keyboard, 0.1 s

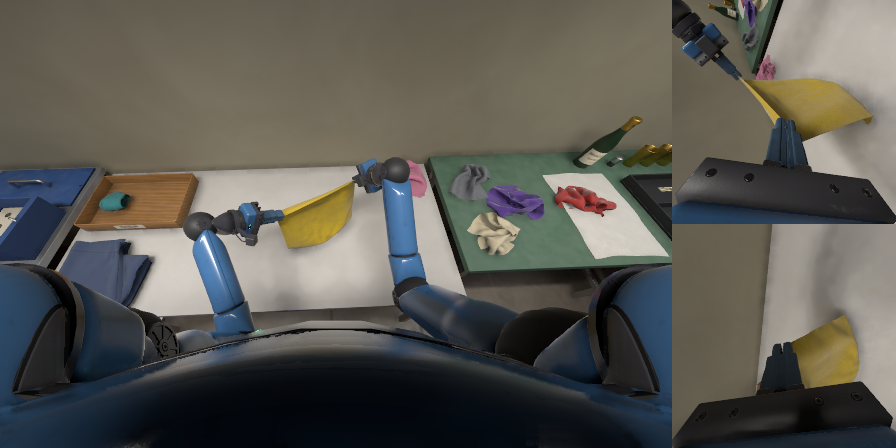R 76 606 534, -35 75 56, 40 66 -64, 2. L -183 609 383, 70 52 48, -43 85 -30, 2. Base. Head 0 60. Camera 861, 0 87 50, 100 0 0

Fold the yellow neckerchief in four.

R> a6 f10 w10 z2 L> a6 f10 w10 x1
